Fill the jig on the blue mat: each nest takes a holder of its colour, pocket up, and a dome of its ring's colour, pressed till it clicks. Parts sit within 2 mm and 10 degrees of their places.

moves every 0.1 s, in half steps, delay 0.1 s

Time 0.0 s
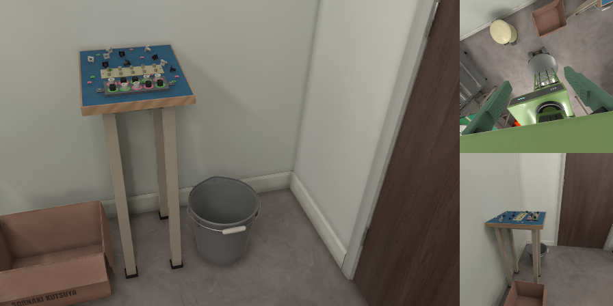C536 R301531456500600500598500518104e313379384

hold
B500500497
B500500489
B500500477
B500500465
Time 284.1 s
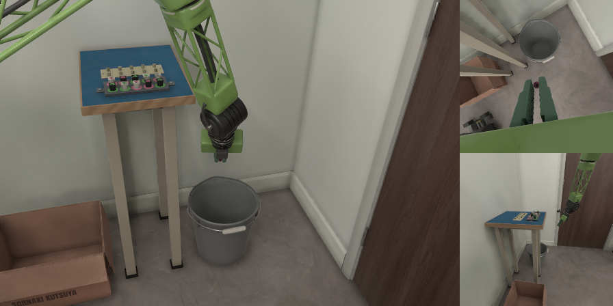C536 R500691507498589545600500505011e460530452

R500460500e500460500
R500456500e500456500
R500458500e500458500
R500462500e500460500
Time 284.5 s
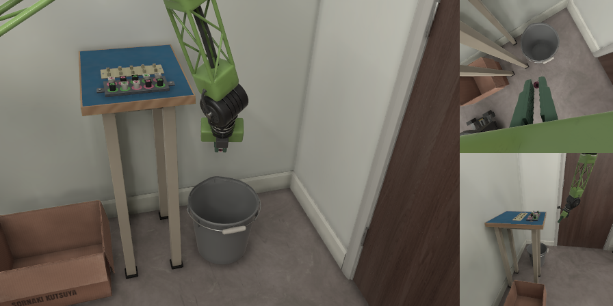C536 R500682507497589545600500505011e460521452

R500462500e500462500
R500462500e500460500
R500458500e500458500
R500456500e500456500
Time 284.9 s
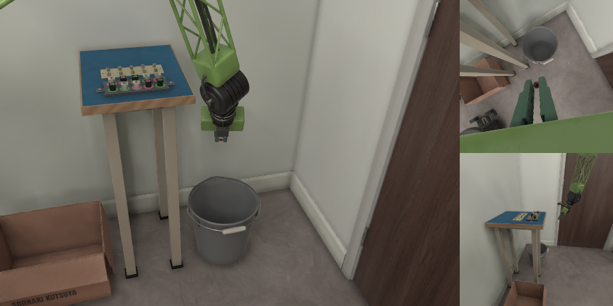C536 R500673507498589545600500505011e460512452

R500454500e500456500
R500458500e500456500
R500458500e500458500
R500458500e500458500
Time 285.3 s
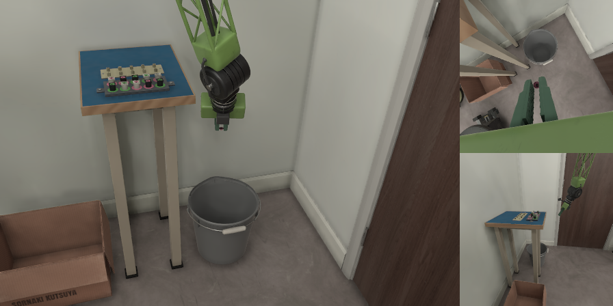C536 R500663507497589545600500505011e460502452

R500460500e500460500
R500462500e500462500
R500462500e500462500
R500460500e500460500
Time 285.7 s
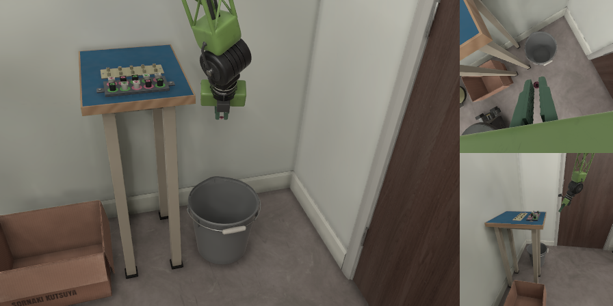C536 R500656507497589545600500505011e460493452

R500458500e500458500
R500460500e500458500
R500460500e500460500
R500462500e500460500
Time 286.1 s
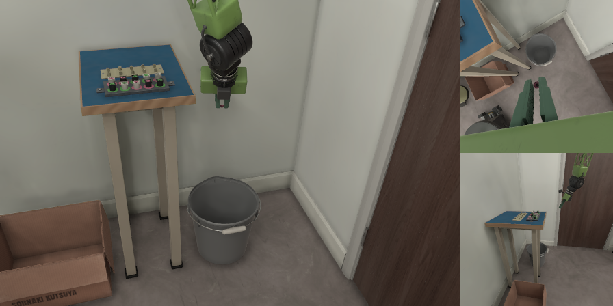C536 R500645507498589545600500505011e460484452

R500462500e502462500
R500466500e504466502
R500474500e504472502
R500480500e502478502
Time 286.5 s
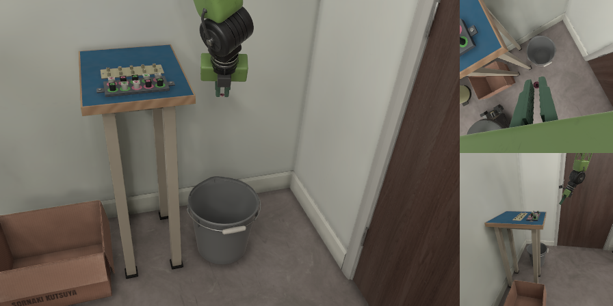C536 R500637507497589545600500505011e460476452

R500486500
R500492500
hold
hold
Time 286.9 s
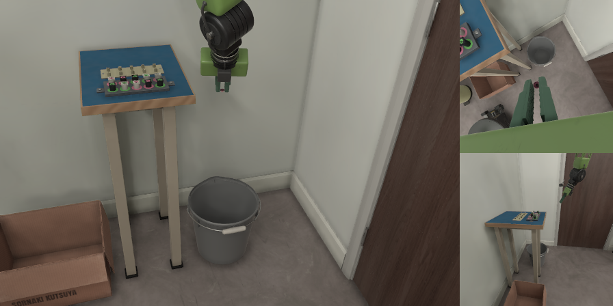C536 R500635507497589545600500505011e460473452

hold
B500500505
B500500518
B500500536
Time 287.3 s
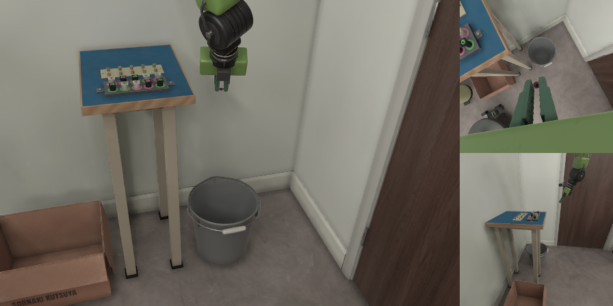C536 R498634509497589545600500506011e460473453

B500500551
B500500560
R500498500 B500500565
B500500564
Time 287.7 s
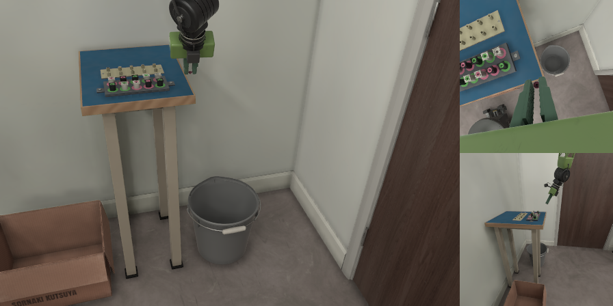C536 R476635531491589544598500520011e445473472

B500500558
B500500546
R502500500502500500500 B500500531
B500500514
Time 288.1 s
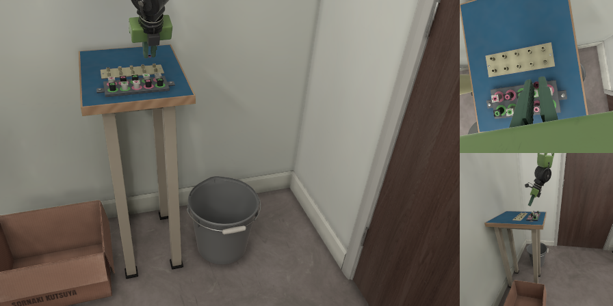C536 R441634558483589542593500537011e423473492

R501500498
hold
hold
hold
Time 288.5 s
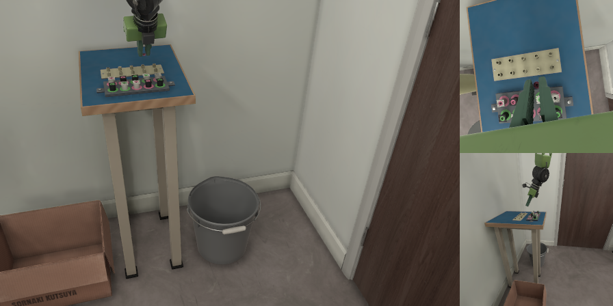C536 R439634559482589542592500539011e420473494

R499498510
R498498522
R494500542
R491502558
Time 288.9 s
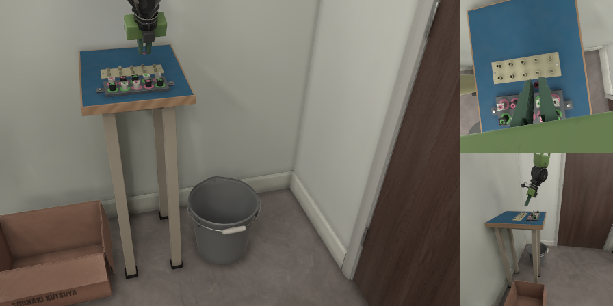C536 R439634562482589542592500539011e420473495

R489508572
R489518578
R488536576
R491550566
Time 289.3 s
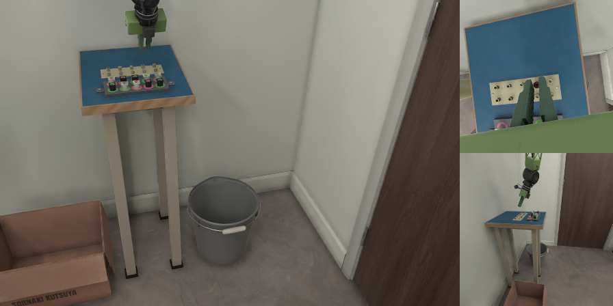C536 R436637578482589541592500539011e415480502

R495560546
R498560527
R499544510
R499528502
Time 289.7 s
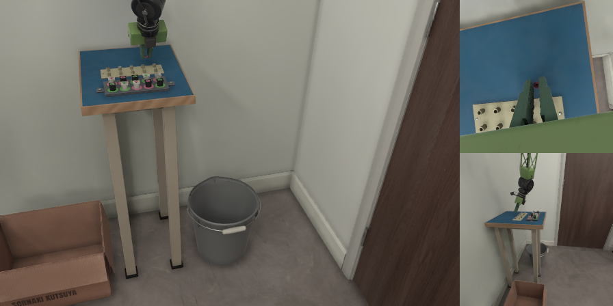C536 R435650587482589542592500539011e414493510

R499514502
R500510500
hold
R501502498500500500510
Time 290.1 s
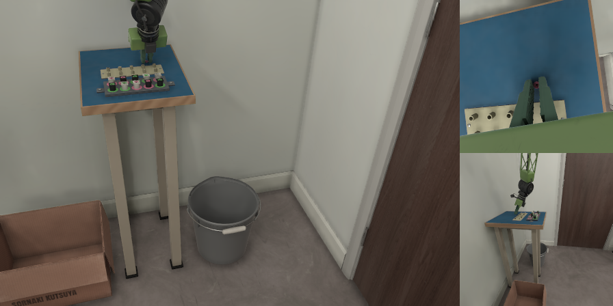C536 R435653587482589542592500539011e414497511

R500502500500500500508
hold
hold
hold
